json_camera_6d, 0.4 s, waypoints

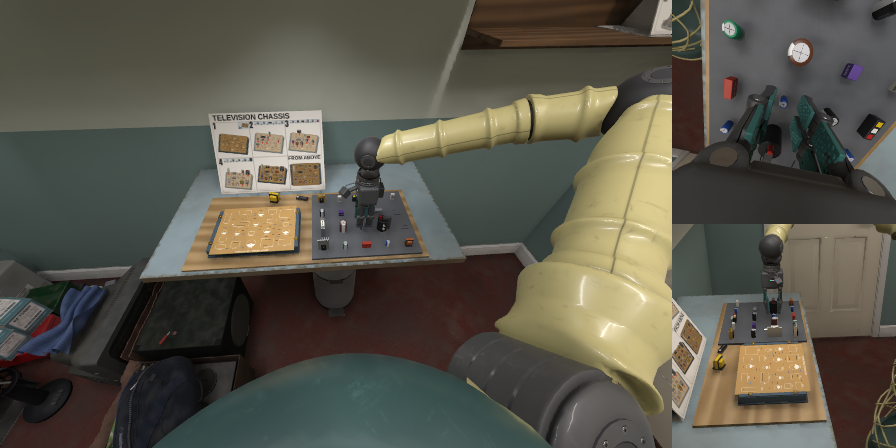R 90 -20 796, 0 70 72, -7 -71 70, 30. Camera 627, 0 -70 -72
{"arm": {"position": [0.090, -0.020, 0.796], "rotation": [-0.997, 0.051, -0.051, -0.072, -0.714, 0.697], "gripper": 0.030}}

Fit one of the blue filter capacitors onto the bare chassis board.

{"arm": {"position": [0.090, -0.017, 0.799], "rotation": [-0.997, 0.052, -0.050, -0.072, -0.713, 0.697], "gripper": 0.030}}
